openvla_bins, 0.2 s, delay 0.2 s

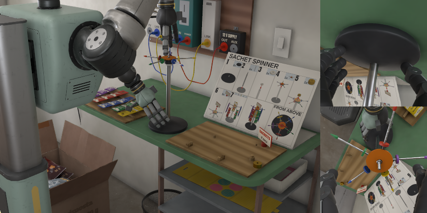R 30 -225 1509, 5 95 32, 15 -33 93, 126, tips 0 -73 146, 23 96 135, 0 75 146, -23 99 132. L 9 46 1626, 61 76 22, -1 -27 96, 95, tips 0 57 145, 23 -55 146, 0 -55 147, -23 -55 147. Base. Camera 682, 0 -93 -37

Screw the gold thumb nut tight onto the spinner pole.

131 125 123 128 126 127 244 128 133 128 128 129 127 128 123 128 128 128 128 128 128 128 128 128 128 193 128 128 128 128 128 128 128 128 128 128 128 128 128 128 128
